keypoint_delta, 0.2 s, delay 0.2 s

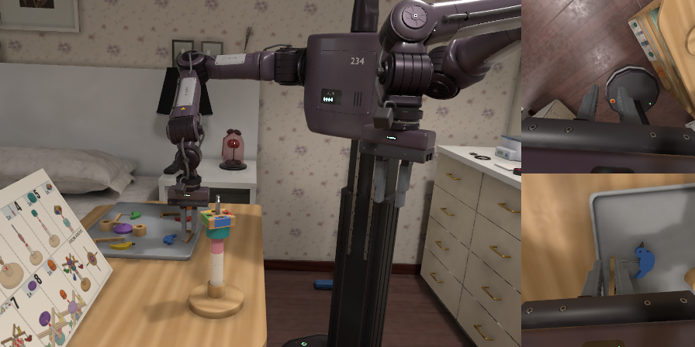R -186 461 1117, 0 100 0, -100 0 1, 16. L 232 211 685, 0 100 0, -77 0 64, 26. Base. Camera 520, 1 25 97, 100 -4 0

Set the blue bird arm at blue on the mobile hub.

R500501498 L499501497501500501501500501 B523522435
